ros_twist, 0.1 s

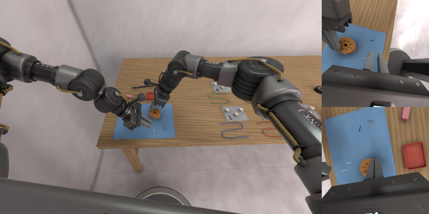R 549 106 844, -7 43 -90, 99 16 1, 1. L 423 99 876, 11 -60 -79, -99 -17 -1, 13. Camera 126 9 1361, 64 8 -77, 12 -99 0

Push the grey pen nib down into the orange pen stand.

right_twist: {linear: {x: 0.004, y: 0.001, z: 0.002}, angular: {x: 0.00, y: 0.08, z: 0.00}}
right_gripper: {position: 0.014}
left_twist: {linear: {x: 0.000, y: 0.000, z: 0.000}, angular: {x: 0.00, y: 0.00, z: 0.00}}
left_gripper: {position: 0.013}
